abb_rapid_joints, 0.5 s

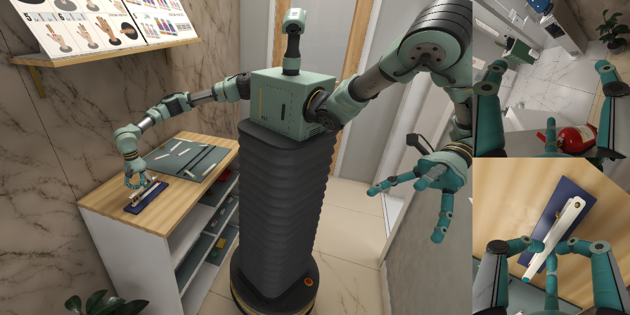R joints 69 46 -82 69 -123 93 -125, 554 -351 68, -4 10 -99, 49 -86 -11, 16, tips 0 -20 133, 13 8 132, -11 7 132. L joints 147 36 85 130 34 131 33, 250 524 392, 90 -13 -41, -26 -92 -30, 142, tips 0 82 147, 71 -41 147, -71 -41 147. Torso joints 497. Base. Camera 761 601 732, -53 -68 -51, -78 63 -1
T_ROB_R: MoveAbsJ [69.1,45.6,-82.1,69.0,-122.6,93.4,-125.3], vmax, fine, tool0;
T_ROB_R: g_MoveTo 16.1;
T_ROB_R: Set_thumb [0.0,-20.0,132.6];
T_ROB_R: Set_index [12.9,7.7,131.5];
T_ROB_R: Set_middle [-10.8,7.3,132.4];
T_ROB_L: MoveAbsJ [146.7,35.6,85.2,129.7,34.3,131.1,33.1], vmax, fine, tool0;
T_ROB_L: g_MoveTo 142.1;
T_ROB_L: Set_thumb [0.0,82.0,146.6];
T_ROB_L: Set_index [71.1,-41.0,146.5];
T_ROB_L: Set_middle [-71.1,-41.0,146.5];
Set_torso [497.4];
Set_base [0.0,0.0,0.0];

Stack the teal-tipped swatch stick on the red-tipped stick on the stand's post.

T_ROB_R: MoveAbsJ [68.2,45.0,-82.0,67.9,-122.5,92.2,-125.3], vmax, fine, tool0;
T_ROB_R: g_MoveTo 11.7;
T_ROB_R: Set_thumb [0.0,-15.9,130.4];
T_ROB_R: Set_index [13.4,5.9,131.2];
T_ROB_R: Set_middle [-11.3,3.5,131.7];
Set_base [0.2,0.1,0.0];
